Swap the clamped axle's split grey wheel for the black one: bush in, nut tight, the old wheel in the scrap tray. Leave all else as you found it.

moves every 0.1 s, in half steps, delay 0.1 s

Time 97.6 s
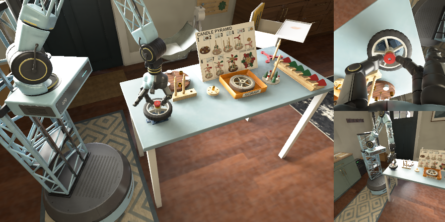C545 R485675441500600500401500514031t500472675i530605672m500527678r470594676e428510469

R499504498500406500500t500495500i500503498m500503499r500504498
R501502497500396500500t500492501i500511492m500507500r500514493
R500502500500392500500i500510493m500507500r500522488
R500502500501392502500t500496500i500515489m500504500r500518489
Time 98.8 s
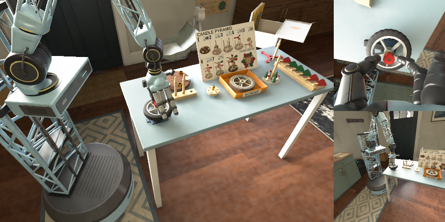C545 R485676441500600500560500420045t500465675i530620661m500533678r470624658e431505440

R500504500501388502500
R500504500501388502500
R499502498500388500500i500505496e502500442
R498502501500388500500
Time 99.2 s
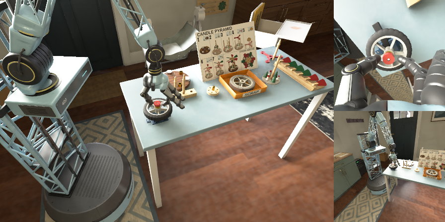C545 R485676441500600500600500493045t500465675i530621660m500533678r470625657e432505430

R500502500501388502500i500503497
R500504500501388502500
R500502500501390502500
R500504500501394502500
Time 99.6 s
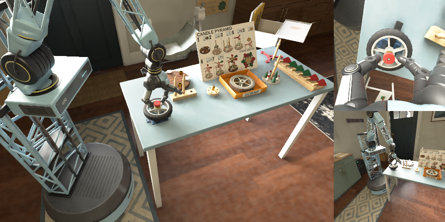C545 R485676441500600499571500570045t500465675i530625657m500533678r470625657e434506419

R500504500500394500500
R500502500502394499500
R499502498503394501500
R499504498501396502500
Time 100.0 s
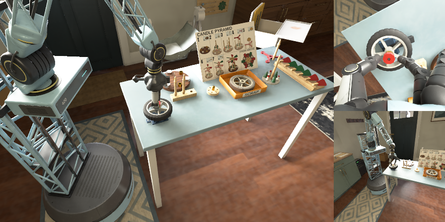C545 R485676441500600500499500600045t500465675i530625657m500533678r470625657e435508408

R500504500500398500500
R498502501500402500500
R500502500500402500500
R502504499500402500500
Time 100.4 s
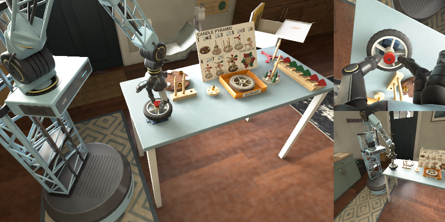C545 R485676441500600500430500572045t500465675i530625657m500533678r470625657e436512396

R500504500500402500500
R500502500500404500500e504530441
R500502500500406500500
R500504500500406500500t500501500m500498500
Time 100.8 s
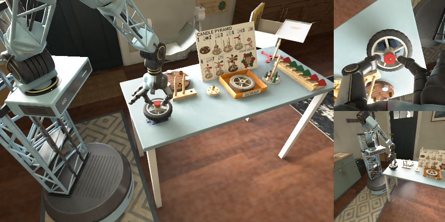C545 R485676441500600500400500507045t500465675i530625657m500533678r470625657e437518385

R500504500500408500500t500505500m500495500
R499502498500418500500t500508500m500492500
R499502498500452500500t500510500m500490500
R498504501500488500500t500507498i500497503m500489497r500497503
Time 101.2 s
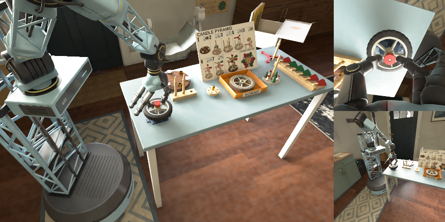C545 R485676441500600500416500446034t500470675i530625657m500527678r470625657e438525375

R501502502500504500500t500516495i500493506m500474490r500493506
R501502502500514500500t500526489i500493506m500460480r500493506
R501502502500546500500t500527488i500492506m500458478r500492506
R499502503500576500500t500528488i500492506m500457478r500492506
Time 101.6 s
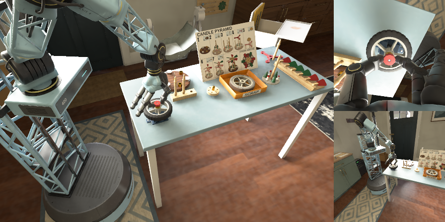C545 R485676441500600500412500452027t500474675i530619662m500524677r470619662e438525375

R499502503502590499500t500526489i500492506m500458479r500492506e492470539
R499500503502594499500i500492505r500492505
R499500503500596500500i500492505r500492505
R502502504500598500500i500492505m500459479r500492505
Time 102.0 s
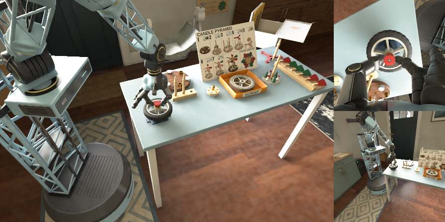C545 R485676440500600500401500516026t500474675i530609669m500524677r470609669e437519383

R502500504500598500500i500492505m500459480r500492505
R502500504500600500500t500525490i500492504r500492504
R503500505499602498500
R504500503499604498500
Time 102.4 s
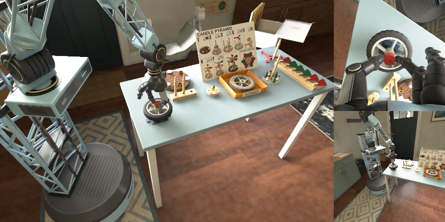C545 R484676441499600500437500578026t500474675i530599674m500524677r470599674e436514394

R504500503499604498500i500496502m500460480r500496501
R505500502500604500500
R505502502500606500500
R504500500499608498500
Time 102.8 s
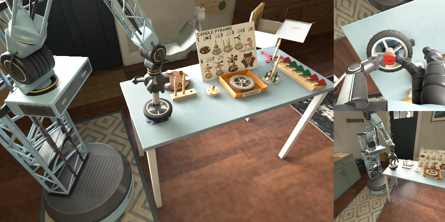C545 R484677441500600500508500600027t500474675i530595676m500524677r470595676e435509406

R504500500499610498500
R506500499499612498500e491488546
R506500499500614500500
R505500497500614500500
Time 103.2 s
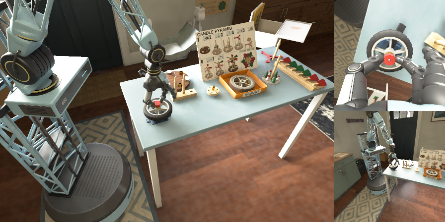C545 R485677441500600500578500563027t500474675i530595677m500524677r470594676e434507417

R505500497499616498500
R503500496497618499500m500461481
R503500496498620501500
R503500496500620500500
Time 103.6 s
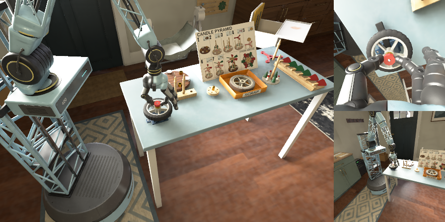C545 R485677441500600500598500482027t500474675i530595677m500524677r470594676e433505428

R502500495499620498500
R500500496499620498500t500525490m500462482
R500500496500620500500
R498500496500618500500
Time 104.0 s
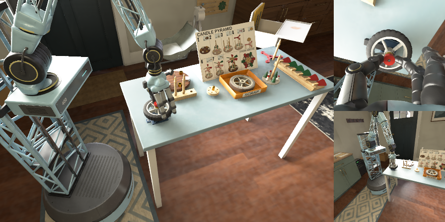C545 R485677441500600500549500413026t500474675i530595677m500523677r470594676e432505438

R499502498498616501500m500463482
R497502499498616501500
R497500499498614501500
R497500499500612500500
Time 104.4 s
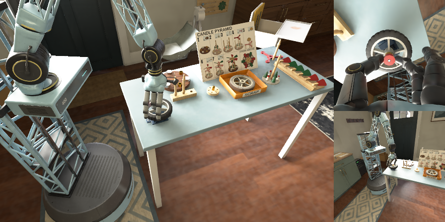C545 R485677441500600500465500406026t500474675i530594677m500524677r470594676e431506449

R498502501499612498500e489506547
R498500501497610499500
R499500503498608501500
R499502503500606500500
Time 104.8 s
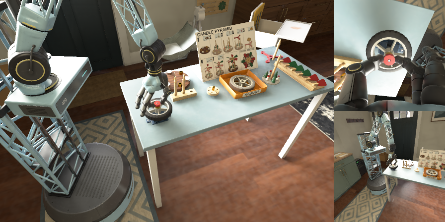C545 R485677441500600500408500462027t500474675i530594677m500524677r470594676e430508460

R501500502500598500500t500524491m500463483
R501500502500562500500
hold
R501500502499504498500
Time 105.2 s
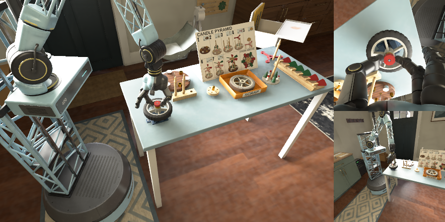C545 R485677441500600500402500519027t500474675i530594677m500524678r470594676e429511470

Rt500522491m500465483
R502500504500498500500m500465484
hold
hold
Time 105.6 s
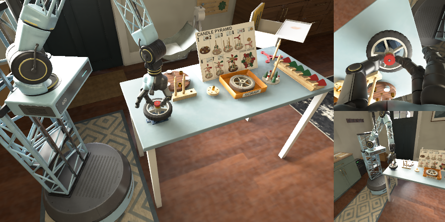C545 R485677441500600500402500519027t500474675i530594677m500524678r470594676e429511470

R502500504500500500500t500516494m500473489
Rt500506498m500490497
R501500502500494500500t500499500m500500501
R501502502501480497500m500501500
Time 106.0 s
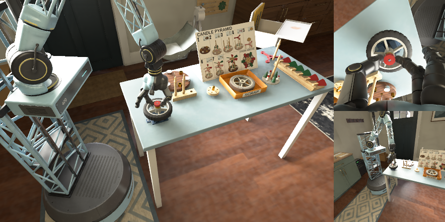C545 R485677441500600500402500519028t500473675i530594677m500525678r470594676e429511471

R501502502502446499500
R500502500500414500500t500499500m500500499
R502502499500398500500t500497500i500502499m500502500r500502499
R500502500500392500500t500493500i500511494m500506499r500511495
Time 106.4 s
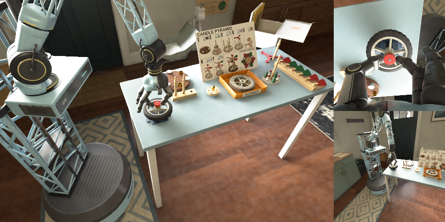C545 R485677441500600500404500473032t500472675i530595677m500527678r470594676e430509465

R499502498500390500500t500492500i500517491m500507499r500520489
R499502498500390500500t500496500i500522486m500504500
R500500500503388501500i500516489r500515490
R500500500503388501500i500513490r500512491
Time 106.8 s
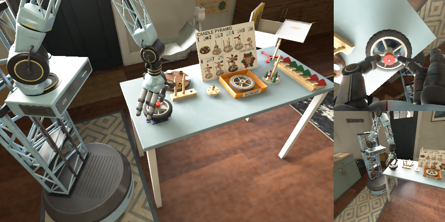C545 R485677441500600499454500411044t500465675i530614666m500533678r470613666e430507455

R500502500500388500500r500510493
R500502500500388500500i500505496r500506495
R500502500501386502500i500502498e504494441
R502502499501386502500i500501499r500501499
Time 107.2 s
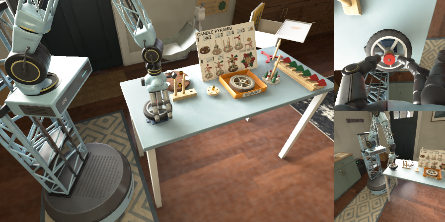C545 R485677441500600499537499407044t500465675i530624658m500533678r470623658e431505444

R502502499502384499500r500504496
R498502501502386499500i500503497
R497502499501388502500r500504497
R500502500501388502500
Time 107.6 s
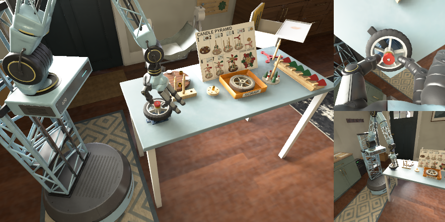C545 R485677441501600500595499468044t500465675i530622659m500533678r470622659e433505432

R502502499501388502500r500502498
R500502500500388500500
R500502500500388500500
R498502501501390502500
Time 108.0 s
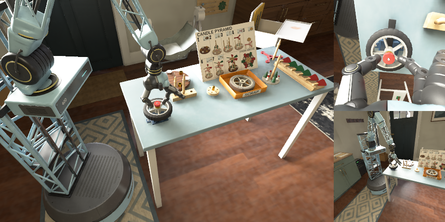C545 R485676441500600500587500550044t500465675i530622659m500533678r470625657e434506422

R499504498501392502500
R500504500500394500500
R500502500500394500500
R500502500501394502500e502514437
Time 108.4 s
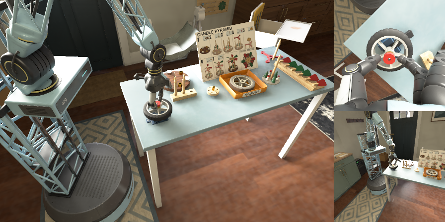C545 R485677441500600499523500597044t500465675i530622659m500533678r470625657e435508412

R499502498501396502500
R500502500502398499500
R498504501502400499500
R500504500500402500500
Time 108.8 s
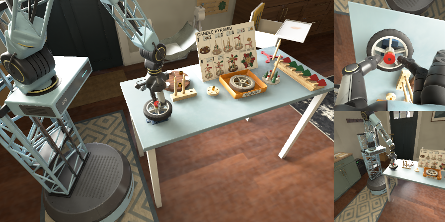C545 R485676441500600500448500585044t500465675i530622659m500533678r470625657e436511400

R500504500500404500500e505524443
R501502502500406500500
R499502498500406500500
R500502500500406500500
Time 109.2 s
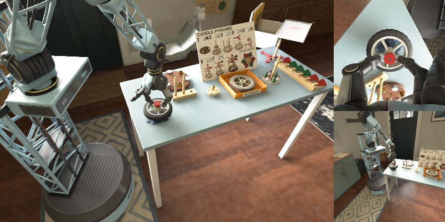C545 R485676441500600500404500529044t500465675i530622659m500533678r470625657e437517388

R500502500500406500500i500502498m500499500
R500504500500416500500t500504500m500496500
R500504500500430500500t500507500m500492500e502526458
R500502500500458500500t500510500i500503497m500490500
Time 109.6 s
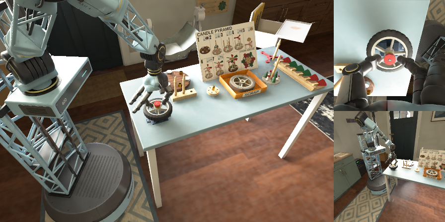C545 R485677441500600500406500465041t500467675i530621660m500531678r470625657e438523378

Rt500505499i500502498m500492498r500498501
R500502500500504500500t500513496i500499500m500479492r500494505
R500502500500510500500t500522491i500497503m500464483r500493506
R500502500500536500500t500526489i500494505m500459479r500492506
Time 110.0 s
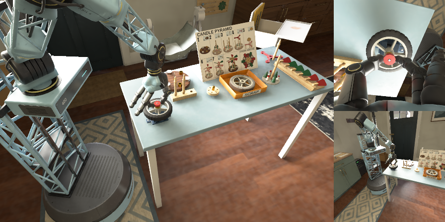C545 R485677441500600500411500455028t500473675i530618663m500525677r470621659e438525374

R501500502500570500500t500527488i500494504m500458478r500492506
R501500502500590500500i500493505m500458479r500492506
R501500502500594500500t500527489m500459479r500492505
R501500502500594500500t500526489i500493504r500492505
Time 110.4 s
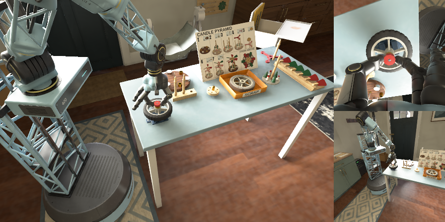C545 R485677441500600500400500505026t500474674i530611668m500524677r470612667e438521381

R501500502500594500500r500492505
R501500502499596498500i500494503m500459480r500492505
R501500502499600498500i500494503r500492504
R501500502500602500500i500493503r500493504e492476548
